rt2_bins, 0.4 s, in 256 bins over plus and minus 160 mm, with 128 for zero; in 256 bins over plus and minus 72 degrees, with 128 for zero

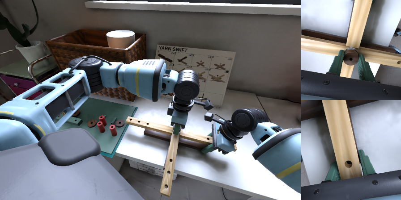R 555 48 18, -13 33 -93, 93 37 0, 35. L 508 166 89, 0 0 -100, -93 -36 1, 31. Base. Head 39 41. Camera 202 54 511, 58 48 -66, 64 -77 0

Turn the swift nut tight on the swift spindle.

0 128 128 128 128 128 128 195 128 128 128 128 127 48 254 128 128 128 128 128
